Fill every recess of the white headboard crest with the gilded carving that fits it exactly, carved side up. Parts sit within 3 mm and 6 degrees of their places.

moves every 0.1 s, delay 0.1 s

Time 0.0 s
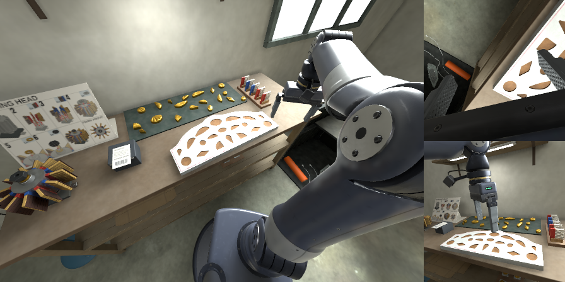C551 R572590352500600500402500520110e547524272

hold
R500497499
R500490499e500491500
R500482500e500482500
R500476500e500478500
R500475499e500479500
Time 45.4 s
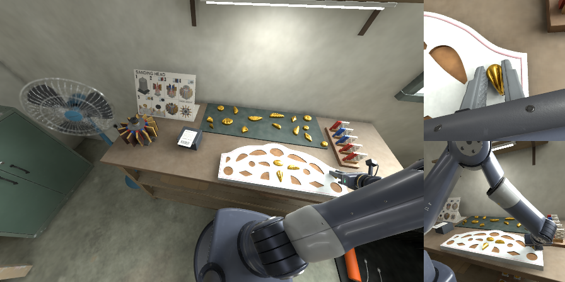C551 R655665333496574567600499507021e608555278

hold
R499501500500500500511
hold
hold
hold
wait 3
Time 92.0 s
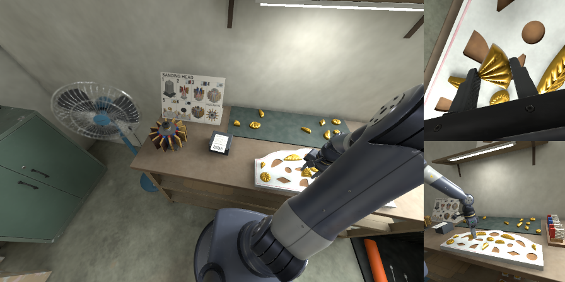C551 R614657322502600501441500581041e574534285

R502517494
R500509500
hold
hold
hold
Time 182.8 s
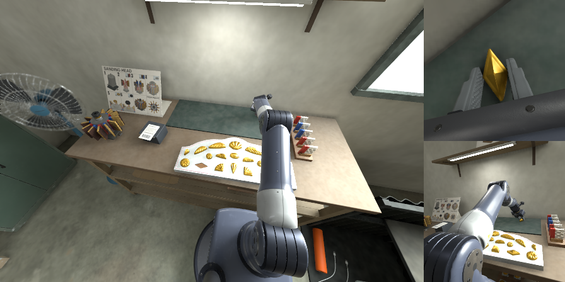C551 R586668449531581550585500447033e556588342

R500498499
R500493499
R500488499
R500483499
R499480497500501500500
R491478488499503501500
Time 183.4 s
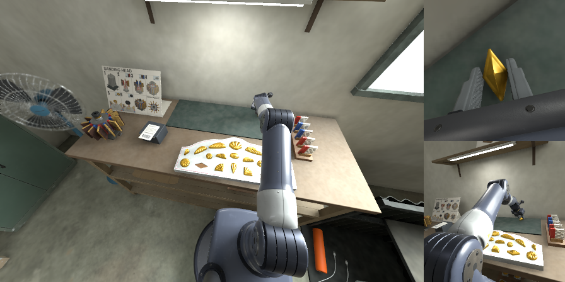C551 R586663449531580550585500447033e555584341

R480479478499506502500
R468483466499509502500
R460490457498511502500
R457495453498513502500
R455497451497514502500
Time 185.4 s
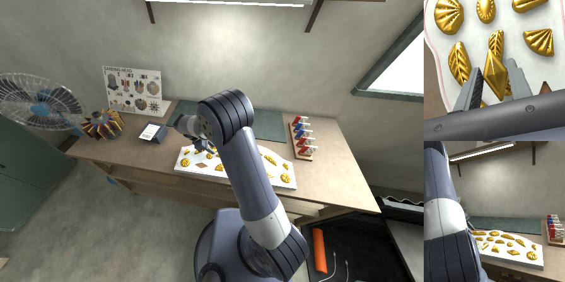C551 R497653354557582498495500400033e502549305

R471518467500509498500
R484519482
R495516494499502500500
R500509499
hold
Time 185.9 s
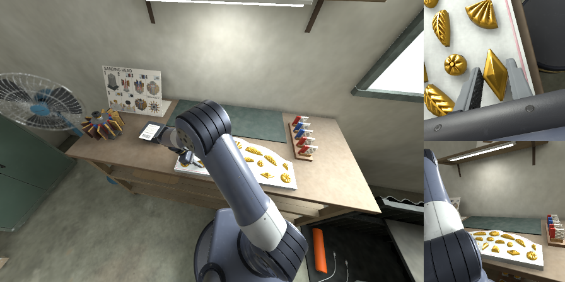C551 R487661343558581492485501401033e494555305

hold
R501502500500501500495
R501505500
R501506500
R500506499
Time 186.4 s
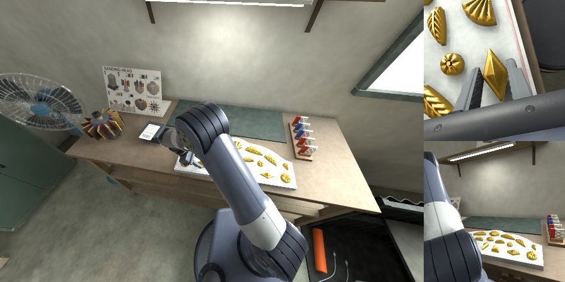C551 R487663343558581491484500401033e494555306

R500506499
R501505499
R501503499
hold
hold
R501501499500500500512
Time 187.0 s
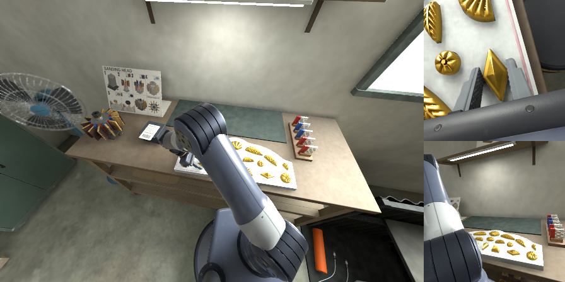C551 R487666343558581491484501401033e493557307

hold
hold
hold
hold
hold
R501495499
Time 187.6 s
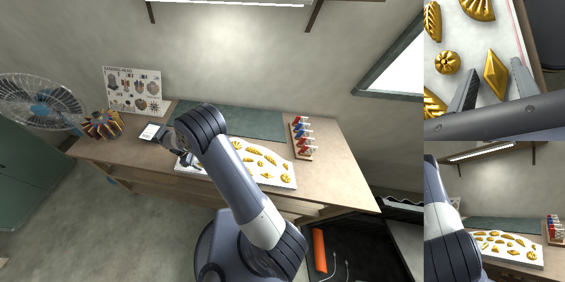C551 R487666343558581491484501401044e493557307

R501489499
R501482500
R501478499501500501500
R502472495501500504500
R503466491501500507500
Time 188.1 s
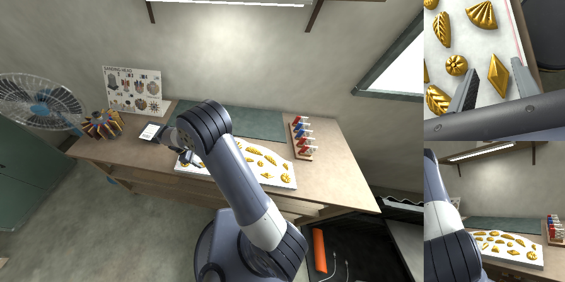C551 R487656342556582492484501401045e497550303

R505461488502500510500
R506459485502500513525
R506458484502500513500
R506460484502501512500
R504469487501501509500
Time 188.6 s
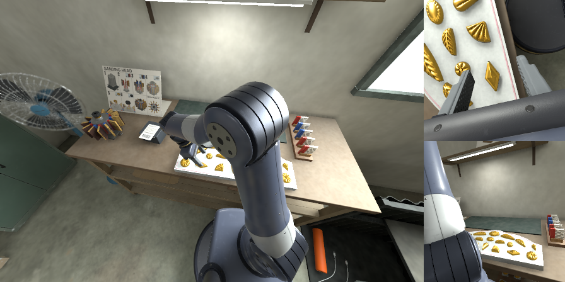C551 R489635335537593495484501401068e515533286

R503478491501500505500
R502490496500500502500
hold
hold
R501499500
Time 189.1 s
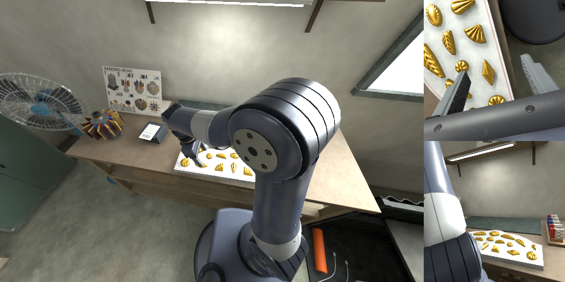C551 R490629333532595496483501401070e519530282

hold
hold
hold
hold
hold
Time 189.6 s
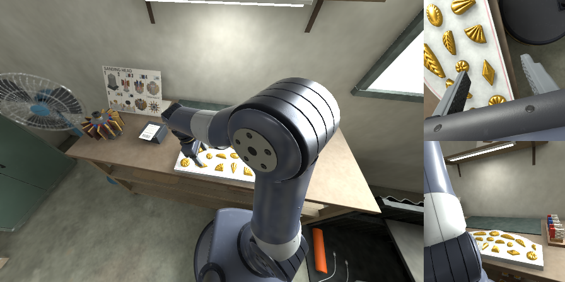C551 R490629333532595496483501401070e519530282

hold
hold
hold
hold
hold
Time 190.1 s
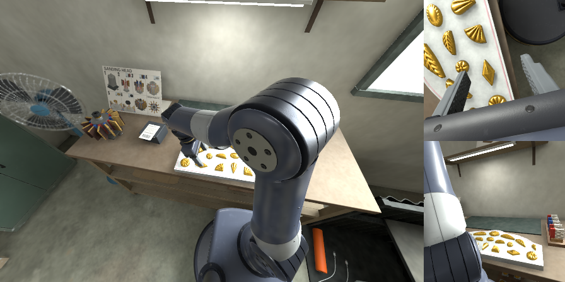C551 R490629333532595496483501401070e519530282

done
